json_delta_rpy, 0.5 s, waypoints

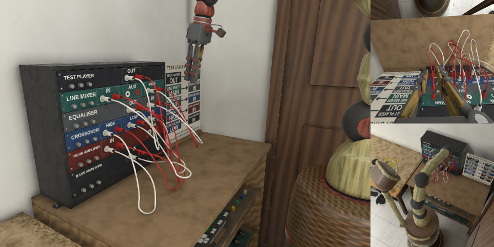R 544 -222 383, 17 -8 -98, 36 93 -1, 25. Base. Camera 398 724 461, 18 -95 -27, -98 -18 0

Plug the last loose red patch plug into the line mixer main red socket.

{"done": true}
